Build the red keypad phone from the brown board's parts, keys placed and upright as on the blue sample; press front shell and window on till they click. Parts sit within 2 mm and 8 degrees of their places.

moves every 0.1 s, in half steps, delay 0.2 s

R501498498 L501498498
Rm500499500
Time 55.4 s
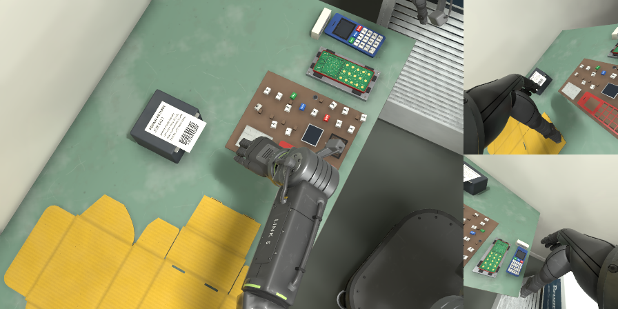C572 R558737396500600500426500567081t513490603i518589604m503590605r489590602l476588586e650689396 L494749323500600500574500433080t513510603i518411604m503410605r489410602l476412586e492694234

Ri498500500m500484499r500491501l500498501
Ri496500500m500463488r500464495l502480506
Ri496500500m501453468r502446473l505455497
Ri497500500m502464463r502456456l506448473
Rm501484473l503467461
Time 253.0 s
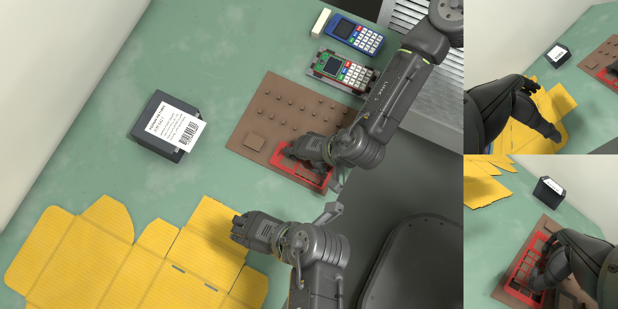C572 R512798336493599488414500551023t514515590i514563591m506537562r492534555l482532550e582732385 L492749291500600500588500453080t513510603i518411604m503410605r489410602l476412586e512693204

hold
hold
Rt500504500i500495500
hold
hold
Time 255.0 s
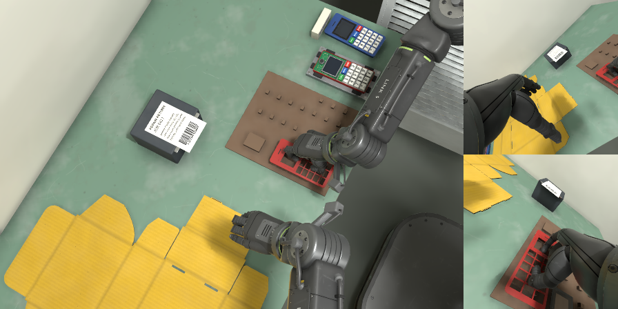C572 R512795336493599488414500551018t514518591i514560592m506537555r492533550l483533545e582730386 L492749291500600500588500453080t513510603i518411604m503410605r489410602l476412586e512693204

R532472564e556474545
R543474587e578472555
R549478601499500502500e590472554
R552484609e598478549
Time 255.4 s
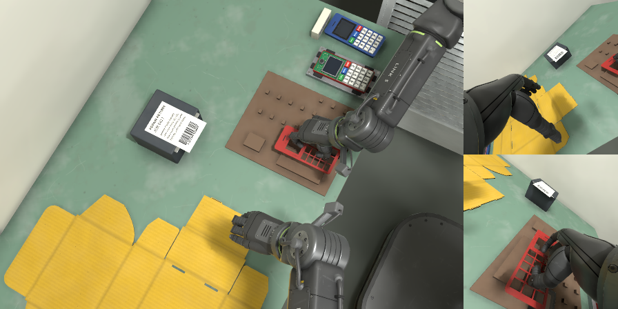C572 R516791344493599488414500550018t514518591i514560592m506537555r492533550l483533545e588728391 L492749291500600500588500453080t513510603i518411604m503410605r489410602l476412586e512693204

R554486610497500501500e602478542
R554492610e603478536
R554496610
R552502609
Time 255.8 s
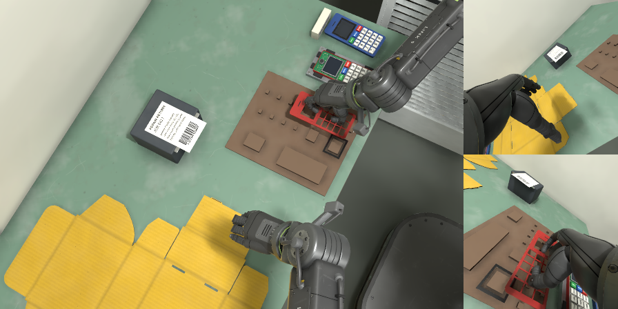C572 R525788363492599487414500550018t514518591i514560592m506537555r492533550l483533545e605723400 L493749291500600500588500453080t513510603i518411604m503410605r489410602l476412586e512693204

R550506604500500500500
R543512587
R534518567
R520520545
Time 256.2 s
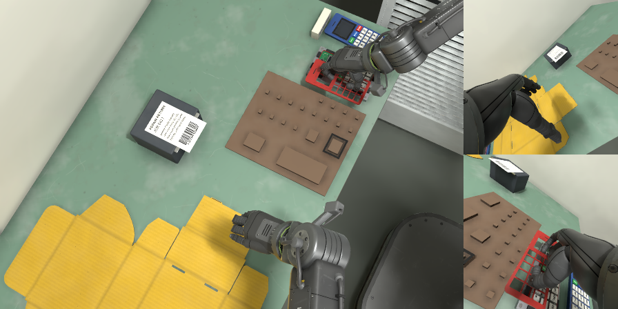C572 R534789382492599486414500550018t514518591i514560592m506537555r492533550l483533545e622721404 L493749291500600500588500453080t513510603i518411604m503410605r489410602l476412586e513694204

R512520526
R506520512e500502500
R504518502e496500500
R503512499
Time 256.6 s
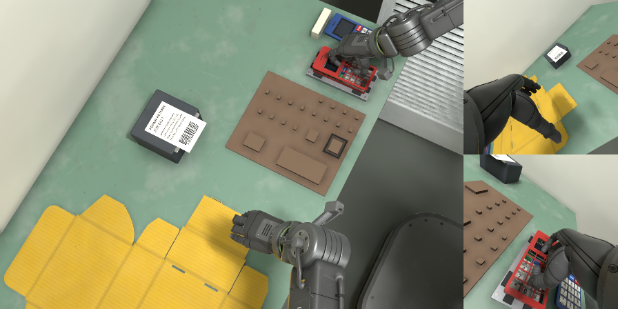C572 R537792390492599486413500550018t514518591i514560592m506537555r492533550l483533545e629721404 L493749291500600500588500453080t513510603i518411604m503410605r489410602l476412586e513694204

hold
R501500498501500503500
hold
hold
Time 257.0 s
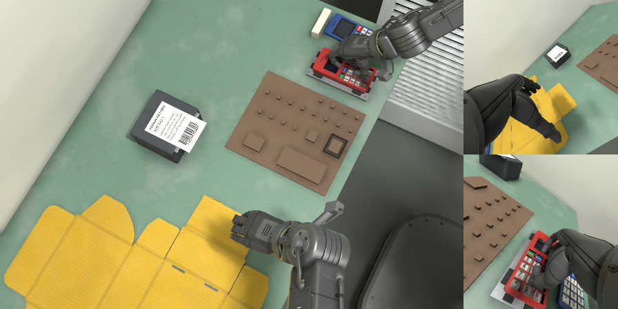C572 R537795391492599486414500550018t514518591i514560592m506537555r492533550l483533545e629721404 L493749291500600500588500453080t513510603i518411604m503410605r489410602l476412586e512693204

R501500498500500500500
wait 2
R503500499496500503500
R502502501494502504500
R502502501
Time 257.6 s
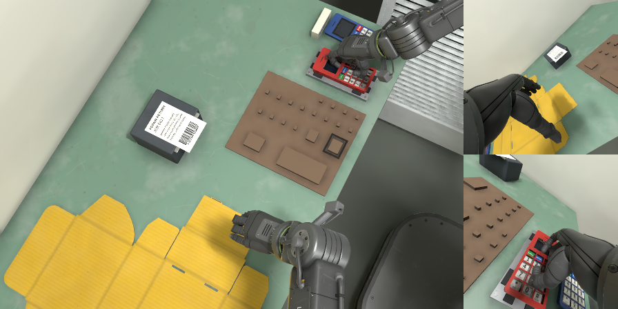C572 R537795391491599486414499550018t514518591i514560592m506537555r492533550l483533545e629722404 L493749291500600500588500453080t513510603i518411604m503410605r489410602l476412586e512693204

R501502498
R501502498499500502500
R501502498t500503499i500496498r500501499l500501500
Rt500501500i500498500r500501500
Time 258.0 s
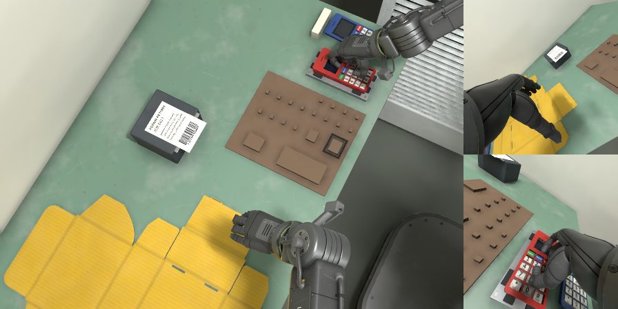C572 R537795391489598484414499551018t514518591i514560592m506537555r492533550l483533545e629722404 L493749291500600500588500453080t513510603i518411604m503410605r489410602l476412586e512693204

Rt500499500i500501500r500499500l500499500
Rt500498500r500499500l500499500
Rt500497500i500503500
hold
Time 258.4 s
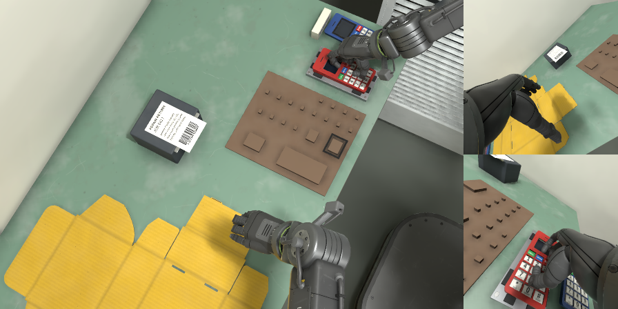C572 R537796391489598483414499551018t514518591i514560592m506537555r492534549l482533545e629722404 L493749291500600500588500453080t513510603i518411604m503410605r489410602l476412586e512693204

hold
R503494499t499498501
R503488499501500498500
R504486497499498493500r500500501
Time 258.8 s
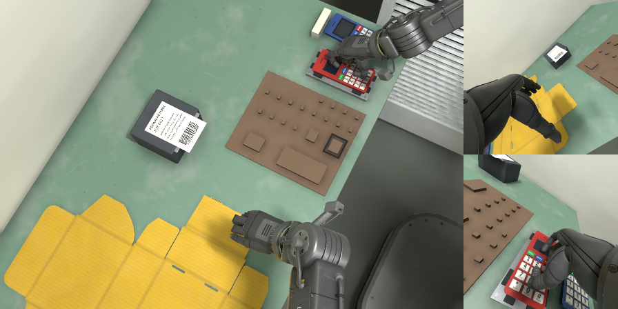C572 R537796391489598483414499551022t514516590i514563592m506537555r492533549l482532545e629722404 L493749291500600500588500453080t513510603i518411604m503410605r489410602l476412586e512693204

R507488495499496484500t500501500m500500504r500500503l500500502
R508492493497496479500i500500499m500500505
R508494493496496476500m500500505
R507494495496496476500m500500504r499501503l500501503
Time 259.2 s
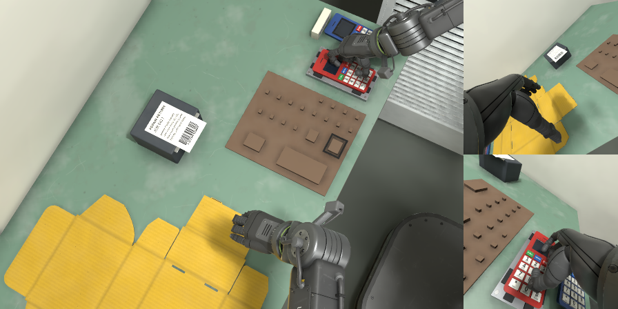C572 R538794390493598483414503550023t513514591i514563592m506537556r492533550l482532545e629721404 L493749291500600500588500453080t513510603i518411604m503410605r489410602l476412586e512693204

R507494495497496479500
R506496496498496486500r500501503
Rl500500501
Rr500500501
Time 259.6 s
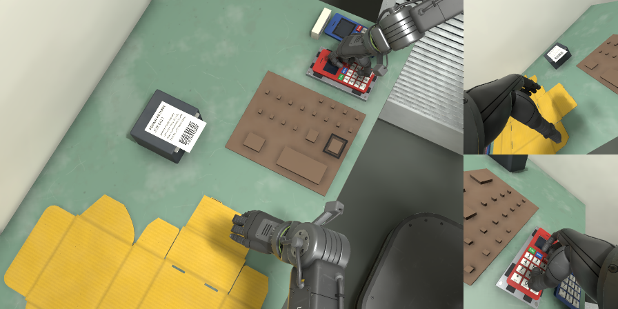C572 R539793389507598480414516548022t513515591i514563591m506536561r492533554l482533548e625719404 L493749291500600500588500453080t513510603i518411604m503410605r489410602l476412586e512693204

Rl500500501
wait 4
R502498496
hold
hold
hold
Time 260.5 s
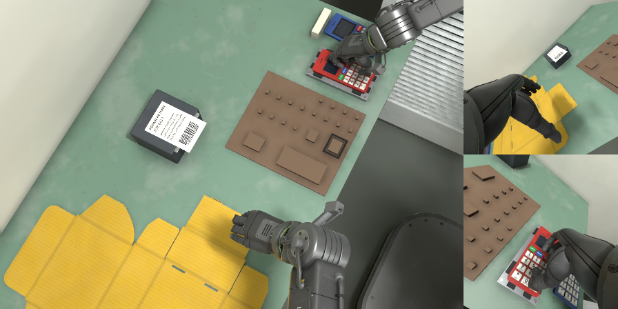C572 R540793389511597480414519547022t513516591i514563591m506536562r492534555l482533550e624718404 L493749291500600500588500453080t513510603i518411604m503410605r489410602l476412586e512693204

R501504498
R501508498
R501512498
R503512499
R503512499
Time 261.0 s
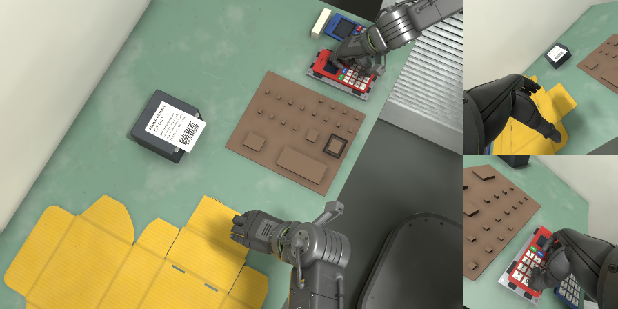C572 R540794389511597480414519547022t513516591i514563591m506536562r492534555l482533550e624719404 L493749291500600500588500453080t513510603i518411604m503410605r489410602l476412586e512693204

R503514499
R504520497i499500501
R506524496i499501502
R506524496
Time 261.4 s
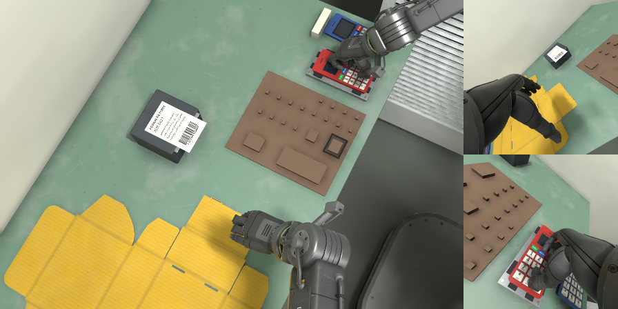C572 R540795389510598480414519547022t513516591i514562590m506536562r492534555l482533550e624719404 L493749291500600500588500453080t513510603i518411604m503410605r489410602l476412586e512693204

Ri499503505
hold
Ri498504507
R509518495498500495500i498505508
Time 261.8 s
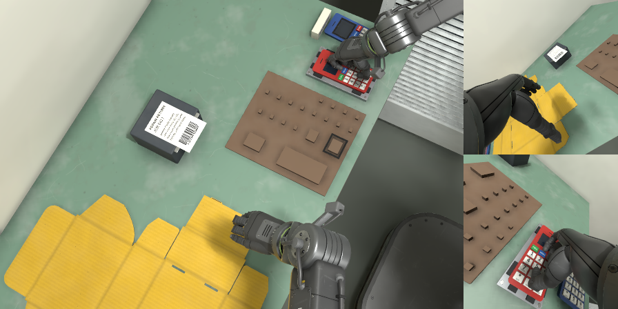C572 R539796389509598481413517547021t513516591i514560587m506536562r492534555l482533550e623720404 L493749291500600500588500453080t513510603i518411604m503410605r489410602l476412586e512693205

Ri498506508
R509520495i498507508
hold
Ri498508508
R509526495e489500499
R509528495
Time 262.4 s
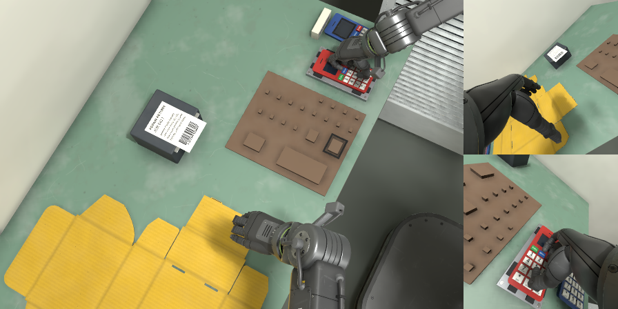C572 R539796389509598481413517547021t513516591i514560589m506536562r492534555l482533550e623720404 L493749291500600500588500453080t513510603i518411604m503410605r489410602l476412586e512693205

Ri498509507
hold
hold
hold
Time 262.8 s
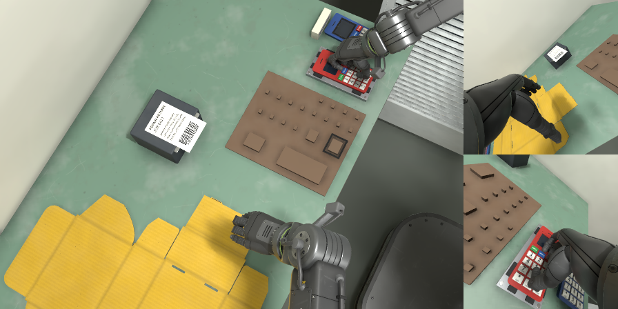C572 R539796389508598481413516547021t513516591i514560589m506536562r492534555l482533550e623719404 L493749291500600500588500453080t513510603i518411604m503410605r489410602l476412586e512694205

R511530496i497510507
hold
R511532496
hold
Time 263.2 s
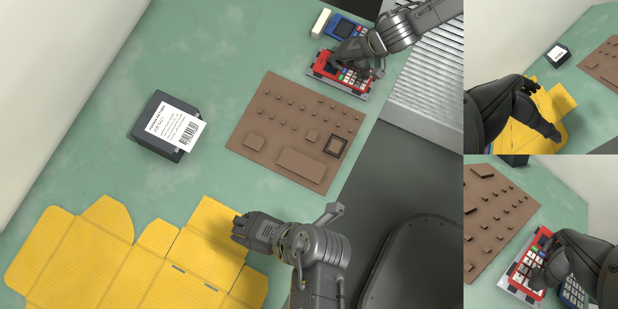C572 R539796389508598481413516547021t513516591i514560589m506536562r492534555l482533550e623719404 L493749291500600500588500453080t513510603i518411604m503410605r489410602l476412586e512694205

Ri497511507
hold
hold
R509528495
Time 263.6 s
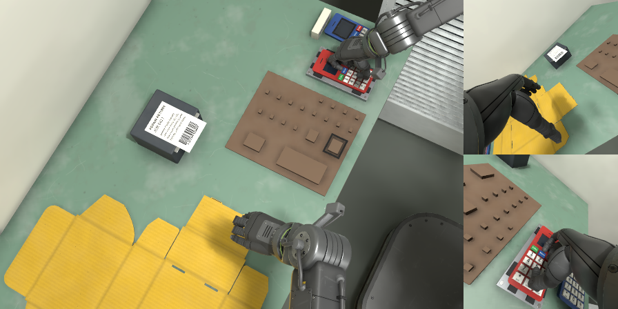C572 R539796389507598482413515547021t513516591i514561589m506536562r492534555l482533550e623719404 L493749291500600500588500453080t513510603i518411604m503410605r489410602l476412586e512694205

R508514497
R506498496
R505488498
R504484497t500498499i498513504
R501482489497500501500t500497500i498514502
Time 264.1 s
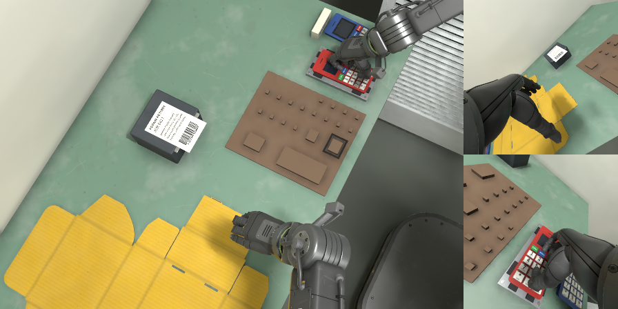C572 R540795389509598481413517547022t513516591i513563593m506536562r492534555l482533550e623719404 L493749291500600500588500453080t513510603i518411604m503410605r489410602l476412586e512694205

R498480477496502505500t500497500i499511500
R495482455495502511500i501497497
R489484435493504514500i502491496
R485490415491504518500
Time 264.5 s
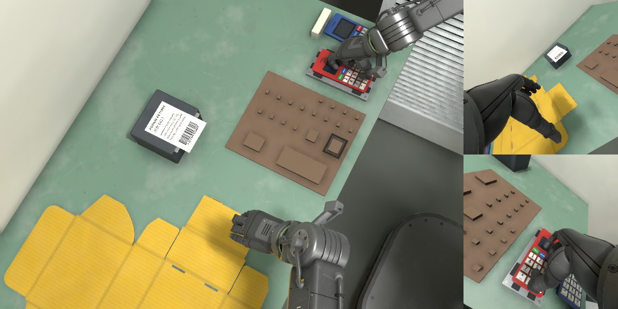C572 R539793388509597479414518547031t513513591i511576596m506536562r492534555l482533550e624718404 L492749291500600500588500453080t513510603i518411604m503410605r489410602l476412586e512694204

R480494402491504520500i501496498e473518496
R479500395491504520500e465524494
R480506393491504520500i500499500e455526492
R480510397491504520500e454536489
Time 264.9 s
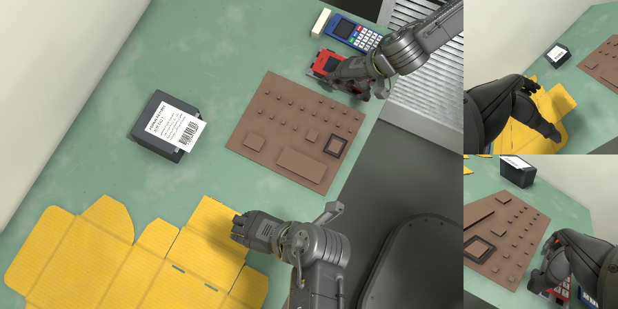C572 R536790372497597475413510549027t513512591i513567591m506536562r492534555l482533550e623720404 L493749291500600500588500453080t513510603i518411604m503410605r489410602l476412586e513693204

R483514405491502518500
R485518424492502516500
R489520444494502513500
R493518463
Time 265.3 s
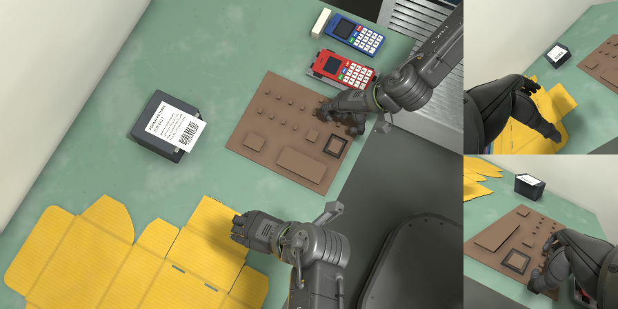C572 R532792354486594470414503550027t513512591i513566592m506536562r492534555l482533550e615726402 L493749291500600500588500453080t513510603i518411604m503410605r489410602l476412586e512693204

R494514480
R498508490499500502500
hold
R503502499
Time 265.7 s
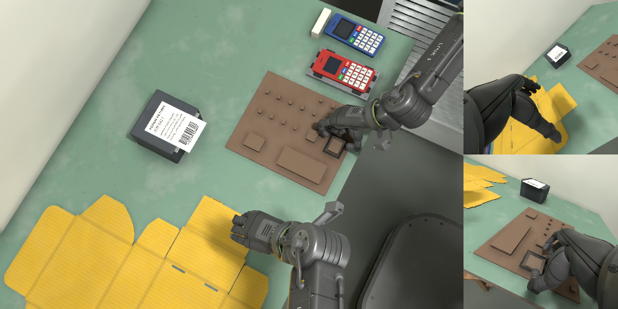C572 R530795348482593468414500551027t513512591i513566592m506536562r492534555l482533550e610731400 L493749291500600500588500453080t513510603i518411604m503410605r489410602l476412586e512693204

hold
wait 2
R499506497
R498512495
R499514493
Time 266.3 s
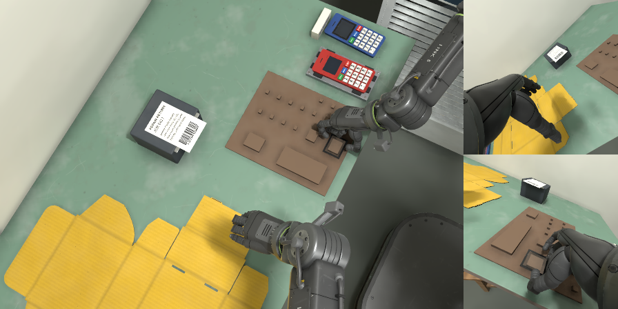C572 R530796348481593468414500551027t513512591i513566592m506536562r492534555l482533550e610732400 L493749291500600500588500453080t513510603i518411604m503410605r489410602l476412586e512693204

R498512495
R500508496
hold
R503502499
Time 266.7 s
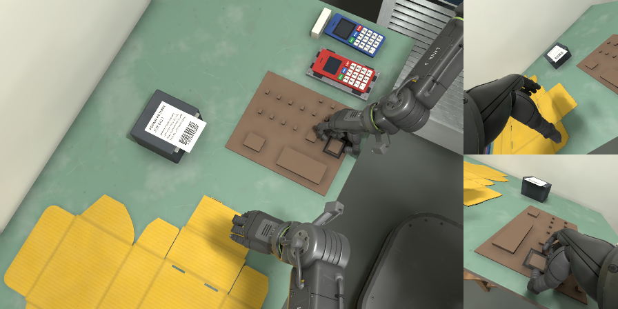C572 R529798347481593468414500551027t513512591i513566592m506536562r492534555l482533550e609734399 L493749291500600500588500453080t513510603i518411604m503410605r489410602l476412586e512693204

hold
Rt500505500i500495500
hold
Ri500495500
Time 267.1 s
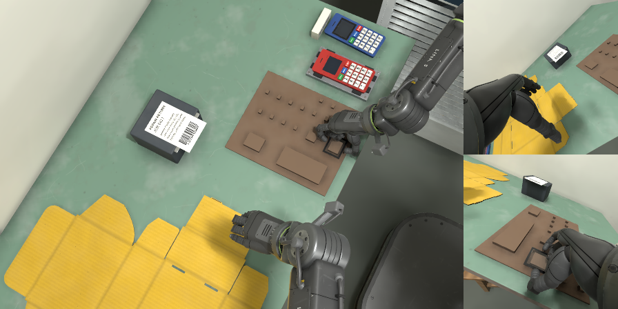C572 R529799347481593468414500551027t513512591i513566592m506536562r492534555l482533550e609734399 L493749291500600500588500453080t513510603i518411604m503410605r489410602l476412586e512693204

Rt500501500i500497500
Rt500500499i501497499r500500499l501500499
Rm500500498r500500498l501500498
R500498500t500502499i500496499m500500497r500500497
R502494501i500497499l500500498
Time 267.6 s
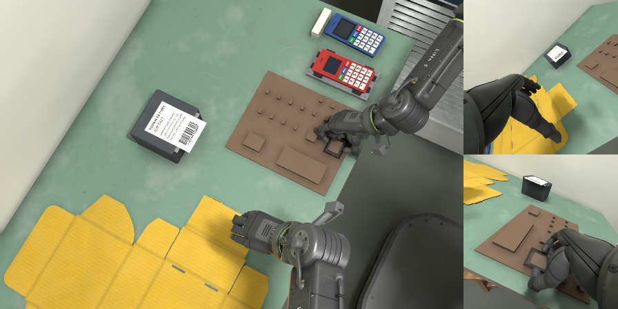C572 R529799347481593468414500551023t513514591i514562592m506536562r492534555l482533550e609734399 L493749291500600500588500453080t513510603i518411604m503410605r489410602l476412586e512693204

R502486501m500500498r500500498l500500498
R504476502
R503476499
R503484499
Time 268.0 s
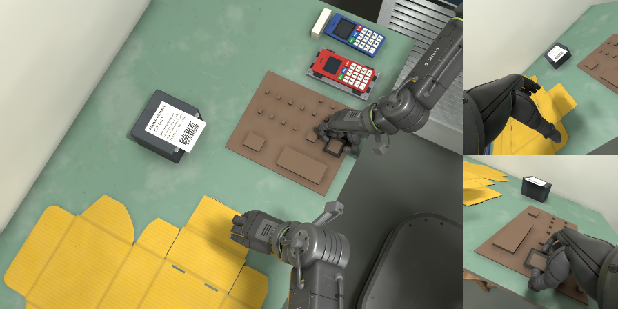C572 R529798347481593468414500551022t514515591i514562592m506537559r492533552l482533547e609734399 L493749291500600500588500453080t513510603i518411604m503410605r489410602l476412586e512693204

hold
hold
hold
R502490505e501490503
R503482512e505478507
